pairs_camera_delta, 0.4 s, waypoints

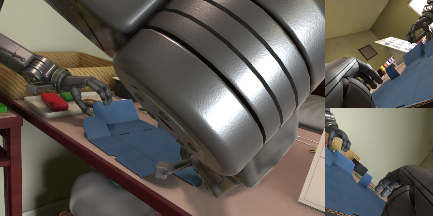R 39 85 663, -16 52 84, -3 -85 52, 46, tips 14 10 105, 18 69 106, 3 69 105, -10 69 102, -23 71 92. L -170 -2 901, 56 83 1, -77 51 39, 45, tips 14 -11 104, 18 -69 105, 3 -69 105, -10 -69 102, -23 -71 92. Base. Camera 1124, 10 -96 -27

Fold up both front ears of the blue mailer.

R: position x=-15 y=-10 z=+17 rotation rx=-0.2 ry=+0.0 rz=+0.0 grip=+1 thumb thumb_x=-1 thumb_y=+0 thumb_z=+0 index index_x=+0 index_y=+0 index_z=+0 middle middle_x=+0 middle_y=+0 middle_z=+0 ring ring_x=+0 ring_y=+0 ring_z=+0 | L: position x=+16 y=+3 z=-19 rotation rx=+0.0 ry=-0.1 rz=+0.1 grip=+1 thumb thumb_x=-1 thumb_y=+1 thumb_z=+0 middle middle_x=+0 middle_y=+1 middle_z=+1 ring ring_x=+0 ring_y=+0 ring_z=+0 | base forward=+0 left=+0 turn_left=+0.0
